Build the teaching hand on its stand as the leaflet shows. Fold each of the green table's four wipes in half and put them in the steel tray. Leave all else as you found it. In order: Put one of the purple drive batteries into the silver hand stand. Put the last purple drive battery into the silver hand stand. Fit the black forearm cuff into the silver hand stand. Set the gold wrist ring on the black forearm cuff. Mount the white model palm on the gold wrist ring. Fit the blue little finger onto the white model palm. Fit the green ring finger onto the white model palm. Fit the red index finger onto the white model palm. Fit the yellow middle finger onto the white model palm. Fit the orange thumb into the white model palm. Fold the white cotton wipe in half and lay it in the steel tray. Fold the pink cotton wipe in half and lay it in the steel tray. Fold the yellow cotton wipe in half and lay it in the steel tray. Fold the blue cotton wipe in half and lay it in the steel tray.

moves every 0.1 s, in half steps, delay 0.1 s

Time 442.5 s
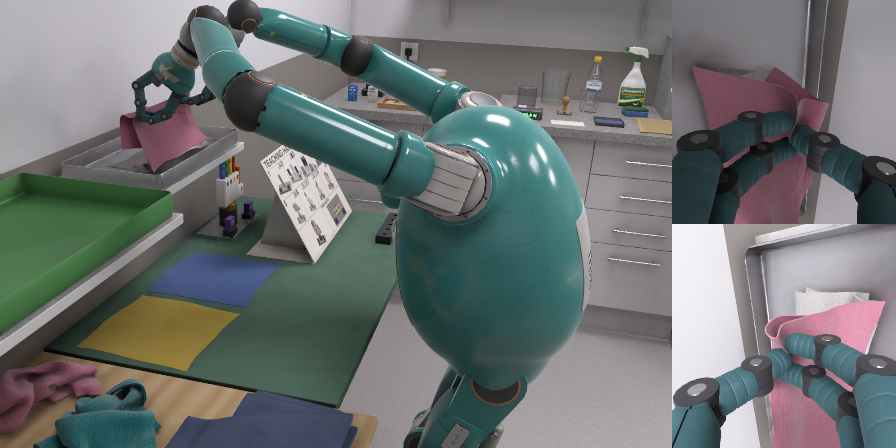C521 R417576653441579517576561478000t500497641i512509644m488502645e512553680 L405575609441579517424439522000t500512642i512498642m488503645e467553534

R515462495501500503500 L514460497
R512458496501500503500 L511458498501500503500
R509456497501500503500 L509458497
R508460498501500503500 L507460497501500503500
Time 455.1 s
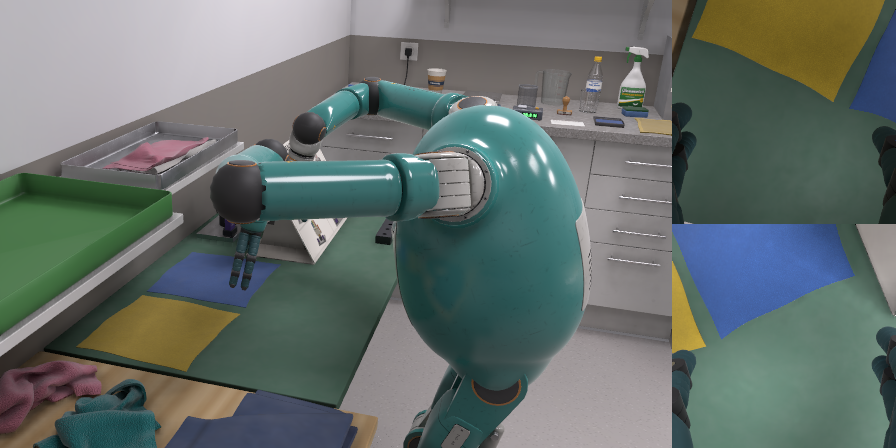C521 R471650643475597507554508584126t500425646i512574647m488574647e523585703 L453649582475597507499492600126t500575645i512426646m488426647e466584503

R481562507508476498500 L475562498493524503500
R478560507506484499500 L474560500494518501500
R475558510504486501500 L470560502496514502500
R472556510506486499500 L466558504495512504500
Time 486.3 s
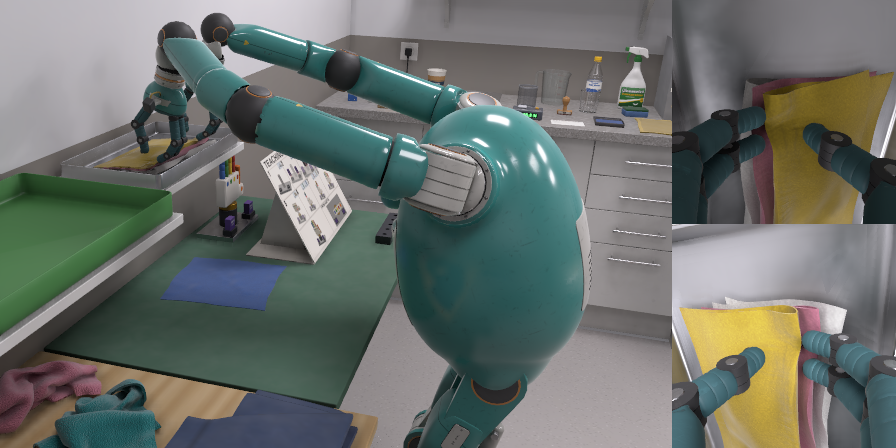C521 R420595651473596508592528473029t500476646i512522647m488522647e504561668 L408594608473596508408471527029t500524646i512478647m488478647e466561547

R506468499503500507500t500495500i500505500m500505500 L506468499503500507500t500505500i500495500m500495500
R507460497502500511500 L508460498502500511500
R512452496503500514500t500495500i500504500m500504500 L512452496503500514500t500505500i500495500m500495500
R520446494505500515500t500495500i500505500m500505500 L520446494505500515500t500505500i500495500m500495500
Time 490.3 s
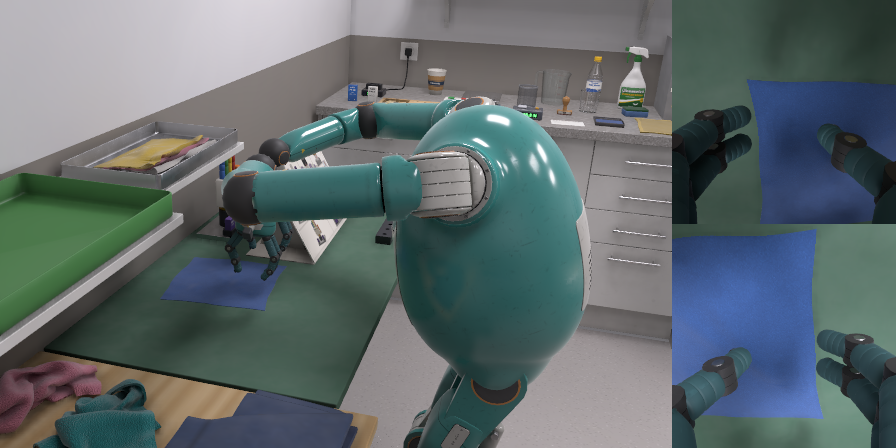C521 R460670652494600501598506482048t500467646i512532647m488532647e521600698 L454669620493600501402493518048t500533646i512468647m488468647e465601547

R481552511500498493500 L481552511500498493500
R482544510499498494500 L482546510500496493500
R485538509499498494500 L485536509500498493500
R488528507499498494500 L488526507499498494500
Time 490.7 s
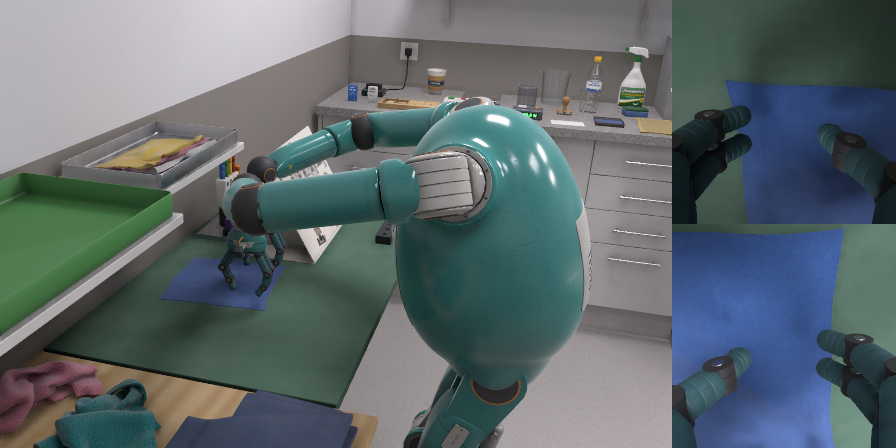C521 R456681654499600500599501484048t500467646i512532647m488532647e518605694 L450680623499600500401499516048t500533646i512468647m488468647e467607552

R492518504 L491518503
L494508501
R500502500500500500500
hold
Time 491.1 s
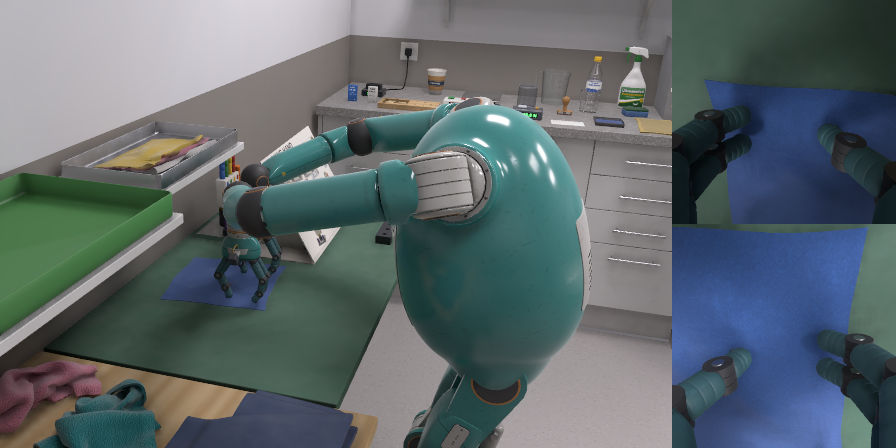C521 R455684655501600499599499485048t500467646i512532647m488532647e517607692 L449683623501600500401501515048t500533646i512468647m488468647e468608554

hold
L500502500
R500502500
R500504500 L500504500
R500504500 L500506500
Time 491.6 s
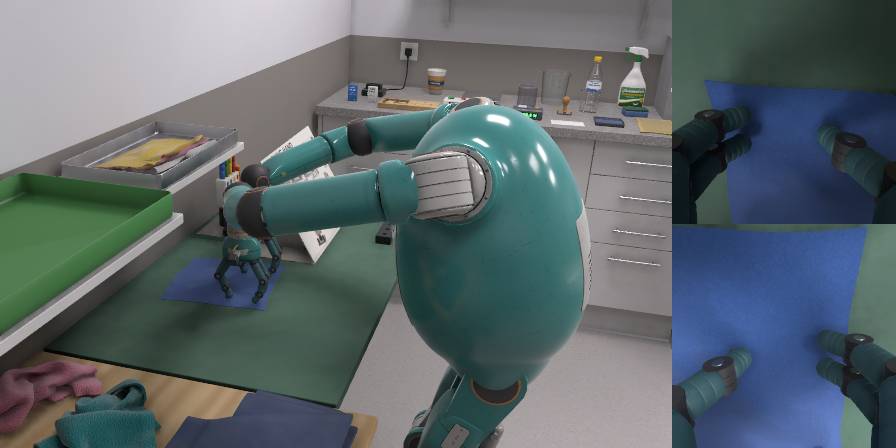C521 R455684655501600499599499485048t500467646i512532647m488532647e517607692 L449684623501600500401501515048t500533646i512468647m488468647e468608554

R500504500 L500506500
R500506500 L500504500
R500506500 L500504500
R500504500 L500506500
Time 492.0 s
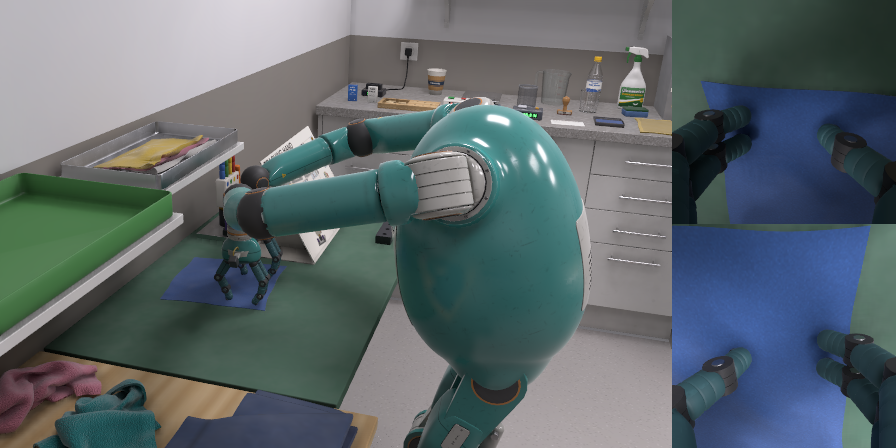C521 R455685655501600499599499485048t500467646i512532647m488532647e517607692 L449685623501600500401501515048t500533646i512468647m488468647e468609554

R500504500
R500506500
hold
R500506500
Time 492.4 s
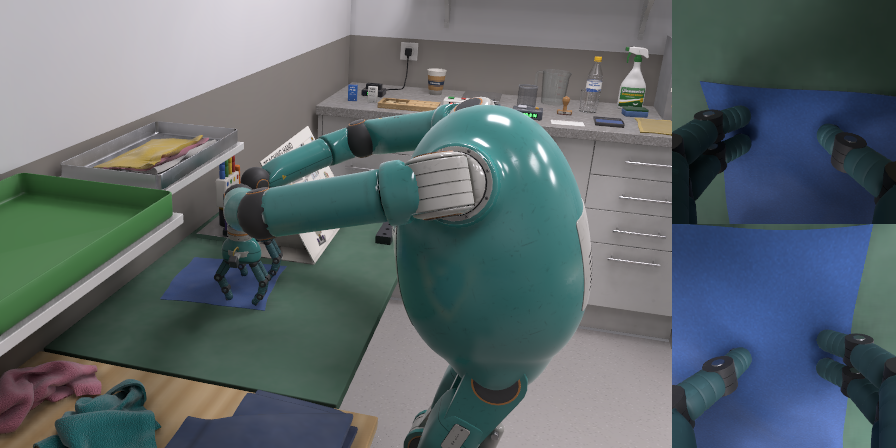C521 R455686655501600499599499485047t500467646i512532647m488532646e517608691 L449685623501600500401501515048t500533645i512468647m488468647e469609554

L503504499
R504504498 L505504496i500500499
R508504496i500501500 L509504494
R513504492t500500499m500501500 L513504492i500498500
R517504489 L517504489t500497500i500499501
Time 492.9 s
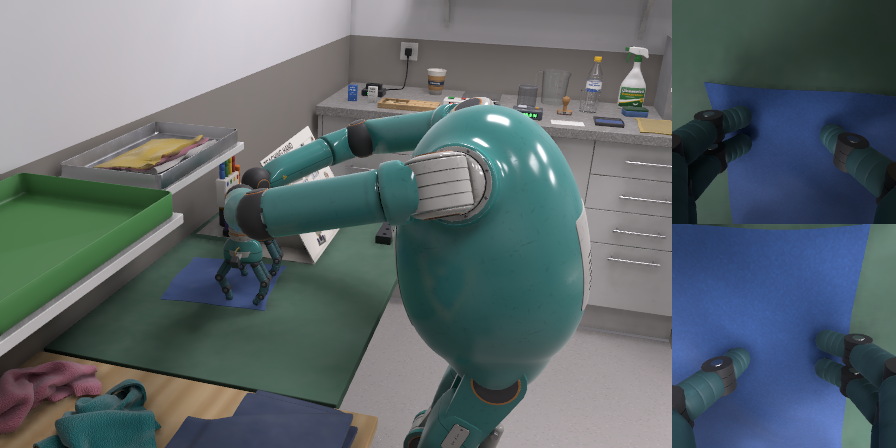C521 R456686655501600500599499485047t500466646i512531646m488530646e518608692 L450685623500600500401500516051t500536646i512468646m488469647e468609552

R519504489m500503500 L518504488t500498500m500501500
R518502490i500503501m500504501 L518504488499500497500t500494499i500504500m500504500
R518502490i500504501 L518504488t500490498i500507499m500507499
R517504492t500500501m500504502 L519504489t500489498
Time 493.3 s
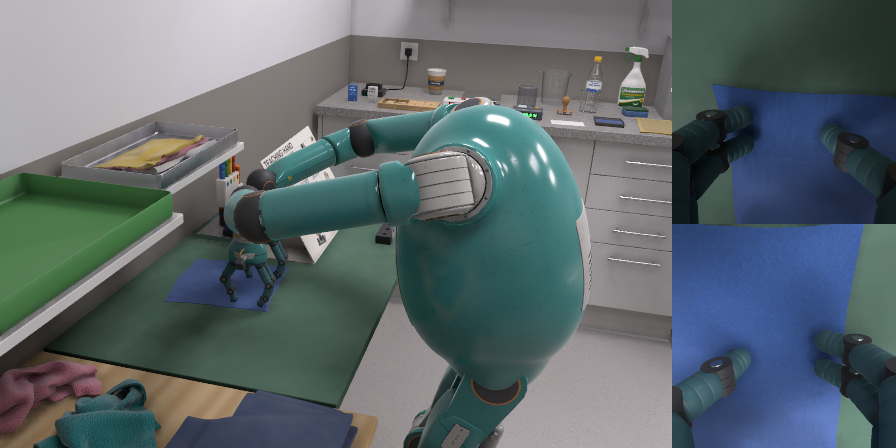C521 R459686652501600499599499485047t500467645i512530646m488531646e519608694 L453685621501600500401501516043t500533645i512472646m488472646e467609549

R518504490m500504501 L519504489t500493499m500504499
R518504490i500504500m500505501 L517504489m500502500
R518506490i500504501 L514504490i500500501
R518504490i500504501m500506501 L517504489t500500501m500500501
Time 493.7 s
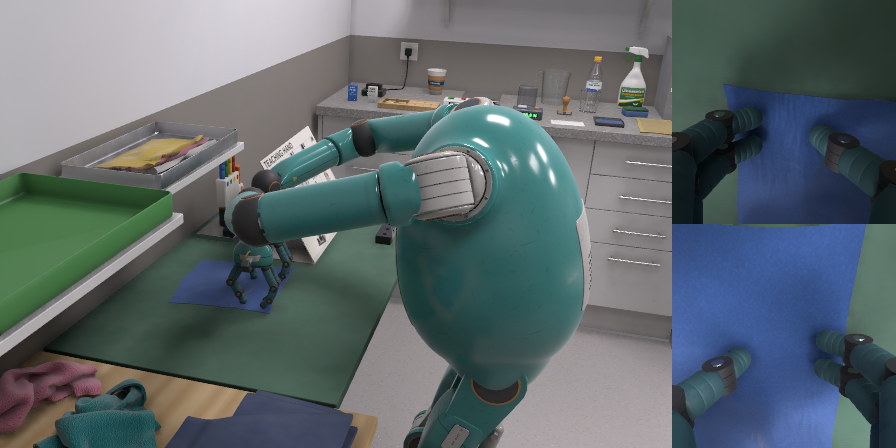C521 R462686651501600500599499485047t500467646i512531646m488530646e520608695 L456685619501600500401501515033t500527644i512477645m488477645e467609547

R519504489i500504501 L517504489i500499501
R517506492m500507502 L517504489
R514506493m500507501 L514506490
R511506495i500505501 L510506492
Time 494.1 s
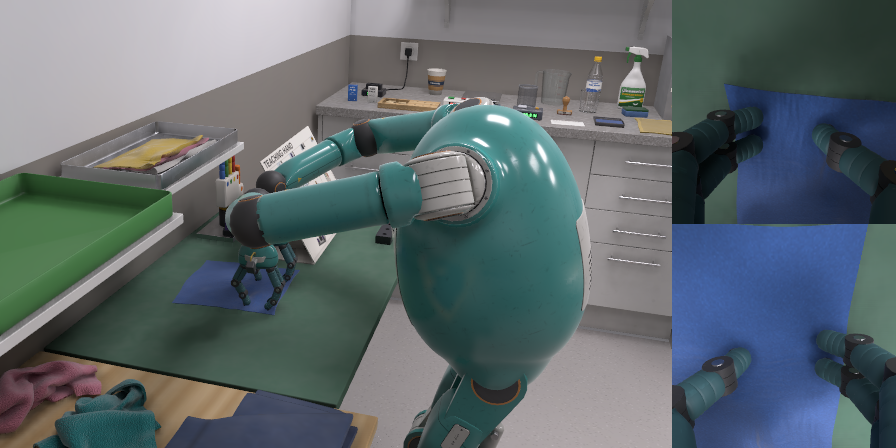C521 R465686649501600499599499485047t500467646i512531647m488530646e520608695 L459685617500600500401500516036t500530646i512477646m488477646e466609545

hold
Lt500498500
Rm500508501
Li500498501
R507504497 L505506496m500499500
R509504494t500500499m500508501 L507506493i500497500m500497500
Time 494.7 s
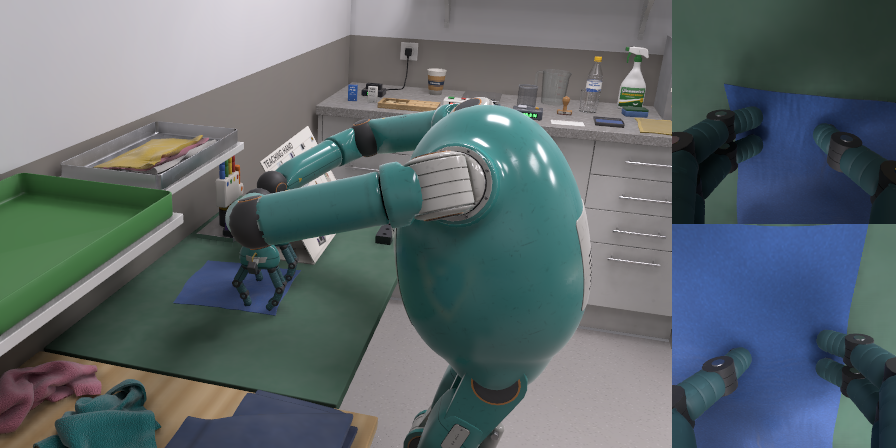C521 R466686649501600499599499484048t500467646i512532647m488532646e521608695 L459685617500600500401500516037t500531646i512477646m488477646e466609544

R510504492 L509506489t500498499i500496500m500496500
R512506489 L512504486i500496500m500496500
R514504485 L511504483t500498500i500496501
R514504483m500505501 L511504483t500498500i500496501m500498501
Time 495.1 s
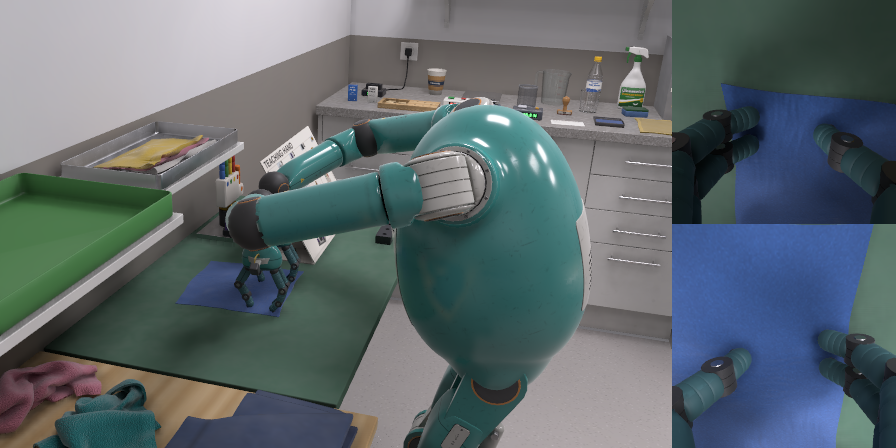C521 R467686647501600500599499485049t500467645i512533647m488534647e521608695 L461685615501600500401501516039t500530645i512474646m488474646e466610542

R513504484i500504500m500504501 L511504483m500498501
R513504484t500500501m500503501 L511506483
R513506484i500502500m500502501 L511506483t500498500i500496501
R513506484 L511506483
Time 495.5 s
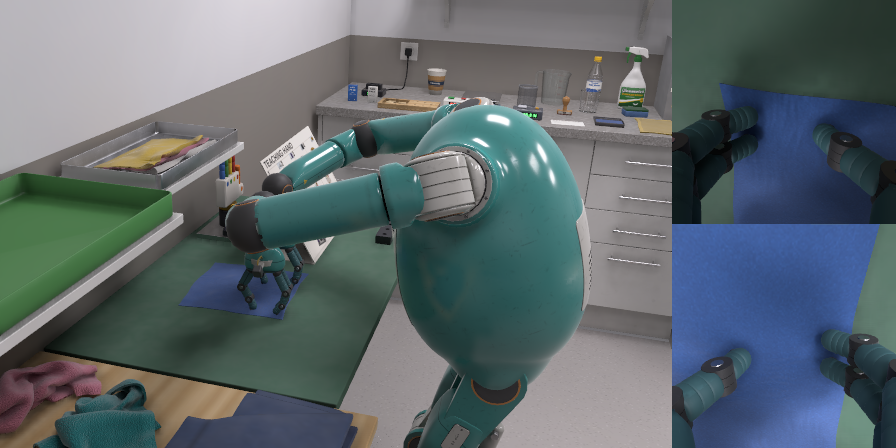C521 R469686644501600500599499485050t500467646i512535647m488534647e520609695 L463685612501600500401501516040t500530646i512473646m488473646e466610539

R514506483i500500501m500502501 L513506484m500498501
R514504483i500499500 L514506483i500496501
R514504483 L512506482i500495501m500497501
R511504483 L512506482
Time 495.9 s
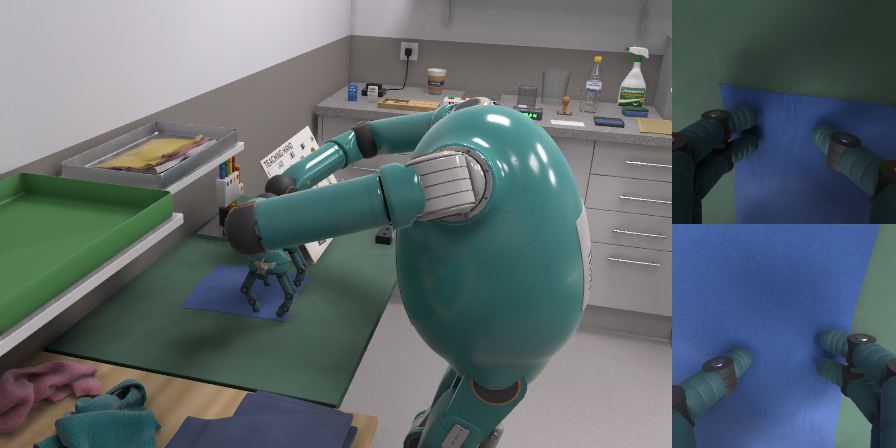C521 R472686641501600500599499485048t500467646i512533647m488532647e520609695 L465685609501600500401501516039t500529646i512473647m488473647e465610536

R511504483i500499500 L512506482m500496500
R514504483m500504500 L512506482
R514504483 L512506482m500496500
R513506484 L511506483
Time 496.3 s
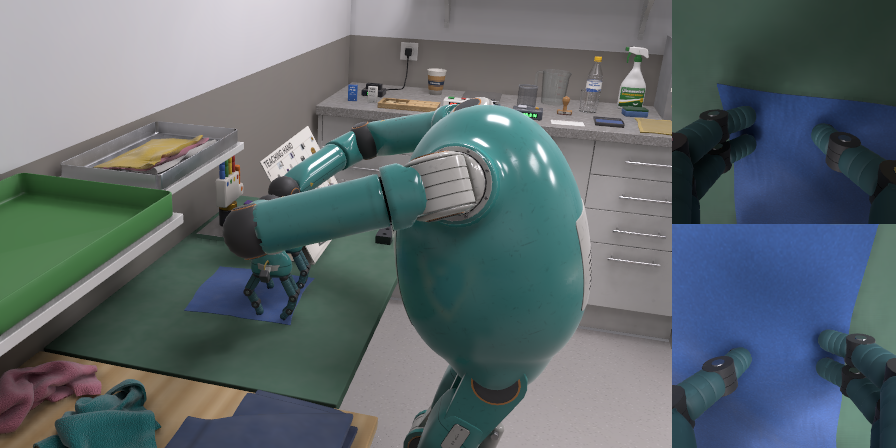C521 R474686638501600500599499485048t500467646i512532647m488532647e520610694 L467685606501600500401501516041t500529646i512472647m488471647e465610533

R513504484 L513506484
R513504484i500501500 L514506483
R513504484m500504501 L512506482
R513504484i500502500 L511506483m500499500
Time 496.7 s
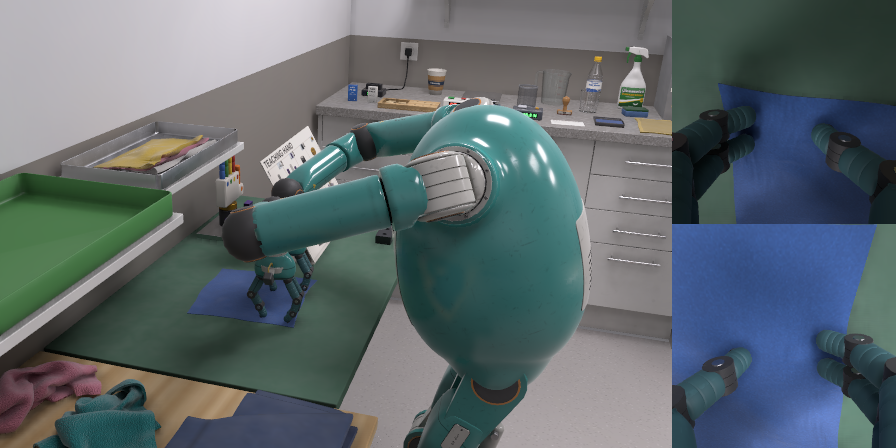C521 R476686635501600500599499485047t500467646i512531646m488532646e520610693 L470685604501600500401501516041t500529646i512472647m488471646e465610531

R512506486 L511506483
R509504489 L509506487m500500501
R508504491 L507506490
hold
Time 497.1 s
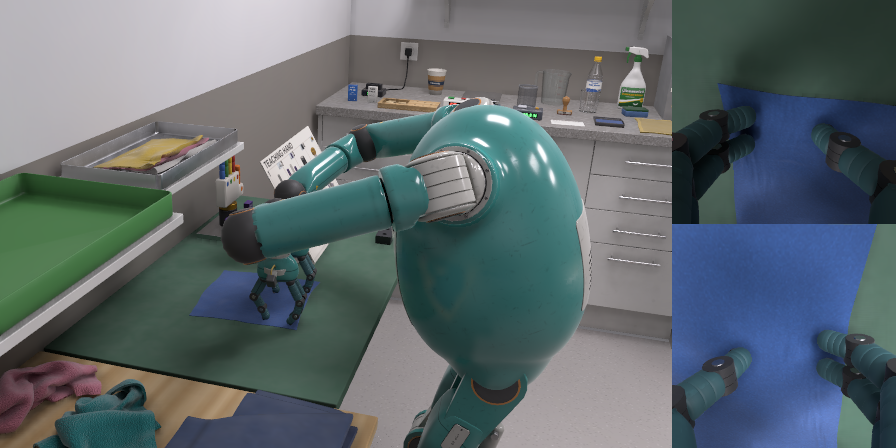C521 R477686633501600500599499485048t500467646i512532646m488532646e519611693 L471685602501600500401501516040t500529646i512472647m488472647e465610529

hold
Lm500499500
Lt500499499
R502502497i500502501 L502504497t500504499i500492500m500495500
R502500497m500505501 L502500497i500491500m500494500
R501494498 L502494497t500504500i500491500m500493500
R500486500 L500486500i500494500
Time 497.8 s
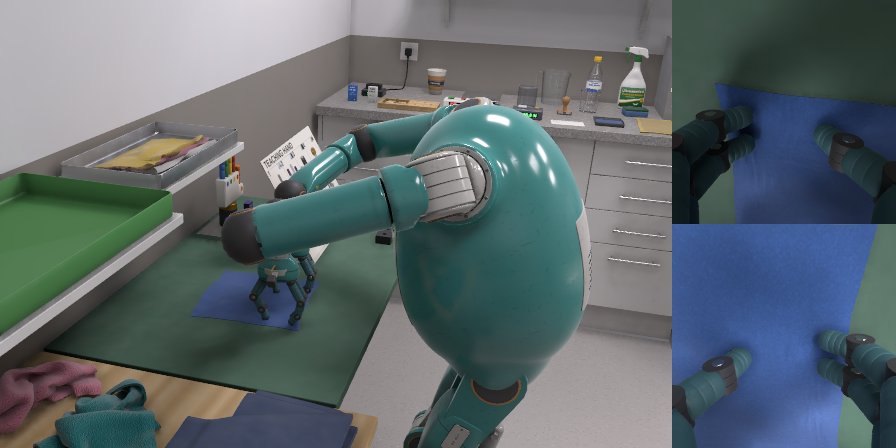C521 R478686633502600500599498485049t500467646i512533647m488534647e519611693 L471685601501600500401501515048t500532645i512466647m488469647e465610528

R498482503i500499500m500499500 L496482502t500501501i500501500m500499500
R497480505500502500500m500497499 L493480503i500504500m500502500
R491478513500504500500m500496499 L486478503500502500500i500505500
R481476526500504500500 L476478508500504500500
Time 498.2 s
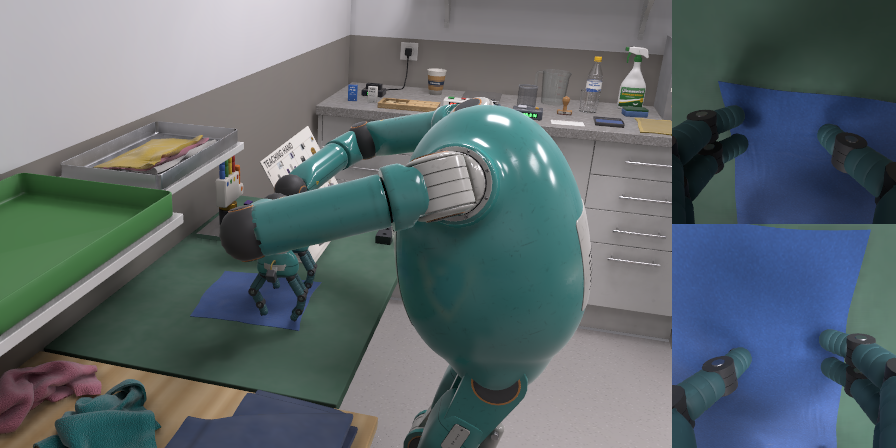C521 R477681634501600500599499484049t500467646i512533647m488534647e519608694 L470681601501600500401501516051t500534646i512465647m488467647e464607528

R474480536500504500500 L467482510498504499500
R473484542 L462486511498504499500
R473490545500504500500 L462490511500504500500
R475498538 L466498511
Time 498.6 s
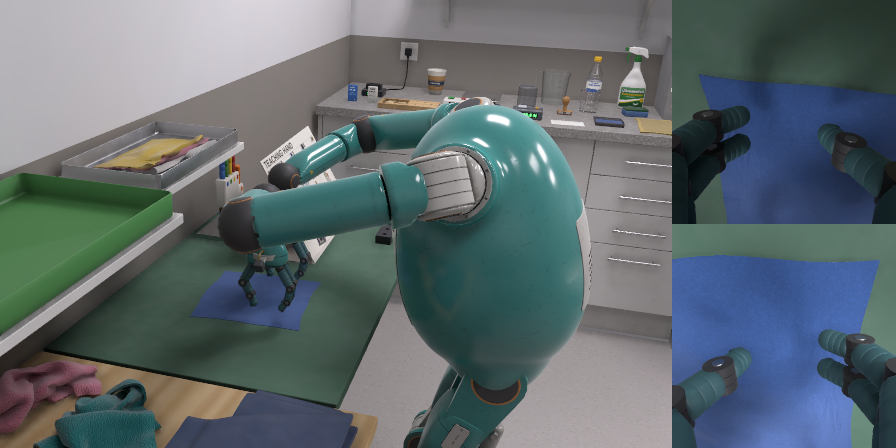C521 R471677642501600500598499481048t500467646i512533647m488532646e521605697 L463677603502600499402502519049t500534646i512468647m488467647e464604531

R478504533500502500500 L472504510500502500500
R482508531 L476508508500502500500
R486508525500502500500 L480508506
R492508516 L486508503500502500500
